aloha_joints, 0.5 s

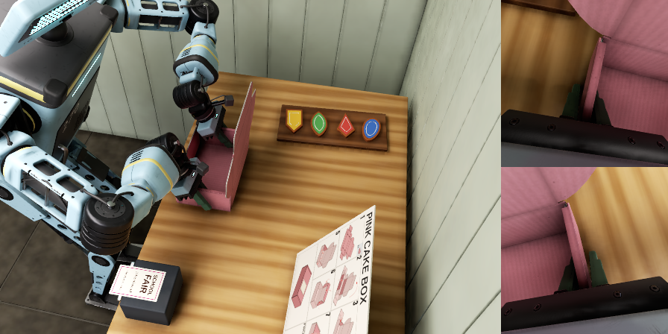R joints 109 28 -109 119 43 -83 102, 478 -106 26, 51 -8 -85, -5 -100 6, 17. L joints 98 36 -96 121 38 -86 90, 482 134 24, 51 6 -86, 2 -100 -5, 16. Torso joints 410. Base. Camera 759 -856 1118, -13 63 -77, 98 20 -1
[1.716, 0.628, -1.684, 2.105, 0.665, -1.495, 1.578, 0.15, 1.911, 0.491, -1.901, 2.075, 0.749, -1.443, 1.782, 0.15, 0.410, 0.000, 0.000, 0.000]

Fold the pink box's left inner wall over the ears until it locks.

[1.725, 0.672, -1.655, 2.158, 0.659, -1.464, 1.574, 0.46, 1.927, 0.545, -1.878, 2.124, 0.732, -1.393, 1.760, 0.46, 0.409, 0.000, 0.000, 0.000]
